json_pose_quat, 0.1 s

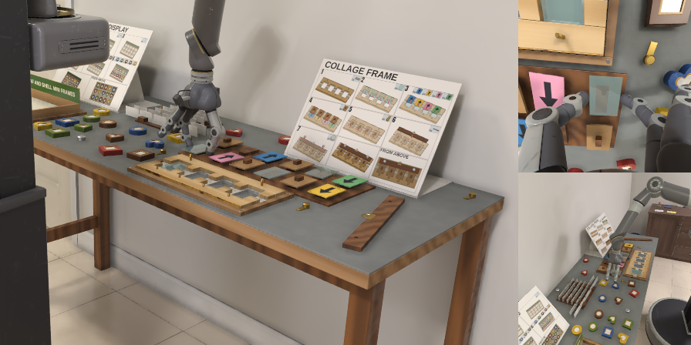R 628 35 29, 0 0 -100, 15 99 0, 54, tips 0 -40 176, 30 121 160, 0 38 178, -30 125 157. Base. Camera -802 -980 539, 82 47 -32, 51 -86 6
{"arm": {"position": [0.628, 0.035, 0.029], "rotation": [0.001, -0.078, -0.997, 0.001], "gripper": 0.054, "thumb": [0.000, -0.040, 0.176], "index": [0.030, 0.121, 0.160], "middle": [0.000, 0.038, 0.178], "ring": [-0.030, 0.125, 0.157]}, "base": [0.000, 0.000, 0.000]}

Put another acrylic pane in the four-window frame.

{"arm": {"position": [0.628, 0.035, 0.028], "rotation": [0.001, -0.078, -0.997, -0.001], "gripper": 0.038, "thumb": [0.000, -0.037, 0.176], "index": [0.030, 0.123, 0.158], "middle": [0.000, 0.036, 0.178], "ring": [-0.030, 0.123, 0.159]}}
